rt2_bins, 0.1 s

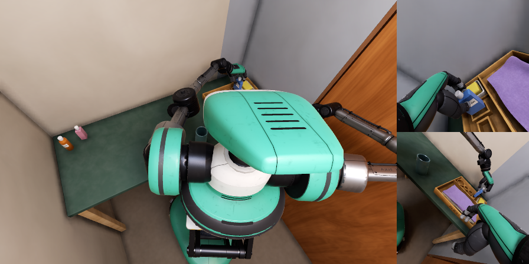R 347 -291 167, -1 0 -100, 74 67 -1, 60, tips 15 9 125, 24 85 126, 6 84 126, -10 40 66, -22 39 59. L 668 -114 111, 13 -23 -96, -46 85 -27, 16, tips 15 -29 124, 24 -60 125, 7 -60 125, -10 -43 55, -22 -42 51. Base. Camera -205 132 940, 53 -2 -85, 3 -100 4

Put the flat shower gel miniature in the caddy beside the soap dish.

0 128 128 128 128 128 128 95 128 128 128 128 128 128 128 128 128 128 128 128 128 128 128 128 129 127 128 126 128 252 128 128 128 128 128 128 128 128 128 128 128 128 128 128 128 128 128 128
